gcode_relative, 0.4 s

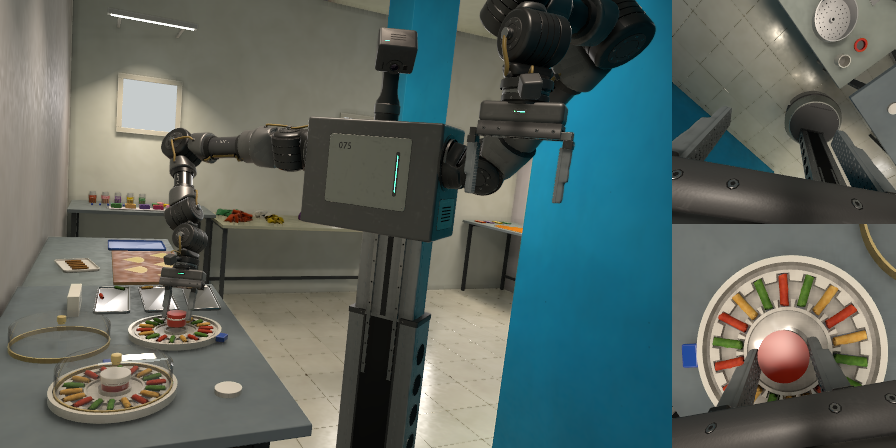R 279 -439 56, 34 19 -92, 48 -88 0, 51. L 488 403 486, 0 0 -100, 0 -100 0, 110. Base. Camera 1261 544 509, -87 -47 -13, -49 87 9

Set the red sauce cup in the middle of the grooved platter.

T1 G91 G1 X-1.2 Y-0.4 Z-12.5 A0.0 B0.0 C0.0 S48.2
